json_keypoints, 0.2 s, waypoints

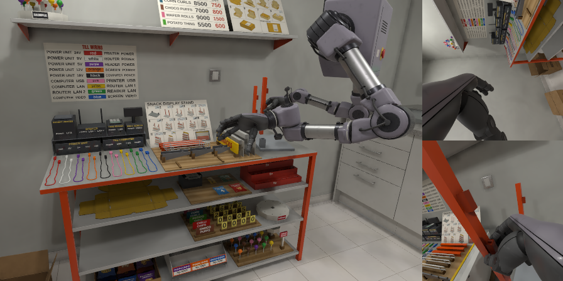R 493 -281 259, 49 61 -63, 83 -55 11, 13, tips 15 31 124, 22 60 125, 5 60 125, -12 43 55, -28 40 51. L 235 436 275, 5 86 -51, -98 -6 -21, 96, tips 15 12 123, 26 -105 124, 5 -106 125, -16 -106 122, -40 -102 103. Base. Camera -248 1195 555, 58 -76 -29, -79 -61 2
{"right": {"points": [434.2, -354.1, 333.7, 479.1, -271.9, 256.8, 506.7, -290.5, 260.3], "thumb": [14.6, 31.2, 123.8], "index": [21.6, 59.6, 125.0], "middle": [5.0, 59.6, 125.0], "ring": [-11.8, 42.7, 55.3], "little": [-27.7, 39.9, 51.1]}, "left": {"points": [228.2, 332.8, 336.5, 178.2, 431.9, 262.6, 291.3, 439.3, 287.2], "thumb": [15.1, 12.0, 123.1], "index": [25.9, -105.4, 124.4], "middle": [5.0, -106.2, 125.3], "ring": [-16.1, -106.3, 121.7], "little": [-39.7, -102.0, 103.2]}, "base": [0.0, 0.0, 0.000]}

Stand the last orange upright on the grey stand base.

{"right": {"points": [427.4, -365.1, 328.7, 483.7, -285.5, 258.0, 499.0, -298.4, 258.5], "thumb": [20.5, 72.1, 101.9], "index": [19.6, 36.8, 114.7], "middle": [5.0, 38.2, 113.4], "ring": [-11.6, 41.9, 55.8], "little": [-27.5, 40.0, 51.0]}, "left": {"points": [228.4, 332.6, 336.5, 178.5, 431.7, 262.6, 291.6, 439.2, 287.3]}, "base": [0.2, 0.2, 0.000]}
